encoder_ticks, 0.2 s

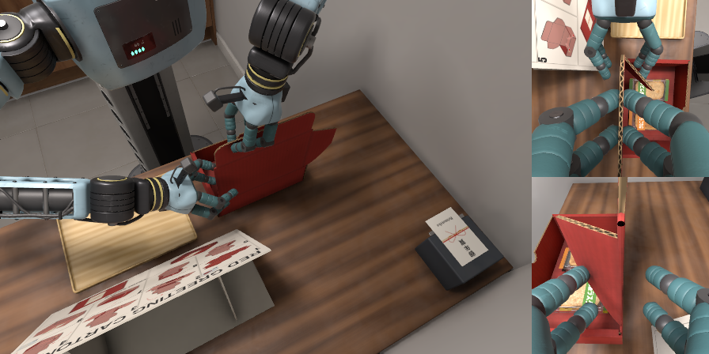R joints 78 71 -92 122 119 -33 42, 437 -92 141, 20 81 -55, 97 -26 -2, 46, tips 19 -33 132, 19 29 131, -19 29 131, -19 -29 131. L joints 113 13 -93 77 122 -86 49, 459 -43 279, -9 -25 -97, -96 27 2, 0, tips 19 7 130, 19 -5 131, -19 -5 131, -19 7 130. Torso joints 634. Base. Camera 737 -270 774, -35 36 -87, 68 73 3
2939,2858,996,3432,3407,1676,2527,46,19,-33,132,19,29,131,-19,29,131,-19,-29,131,3329,2201,987,2927,3433,1070,2610,0,19,7,130,19,-5,131,-19,-5,131,-19,7,130,634,0,0,2048

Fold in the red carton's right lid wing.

2943,2813,999,3391,3401,1677,2540,44,19,-31,131,19,29,131,-19,29,131,-19,-29,131,3328,2201,985,2928,3432,1073,2612,0,19,-17,116,19,29,105,-19,30,105,-19,-26,107,634,0,0,2048
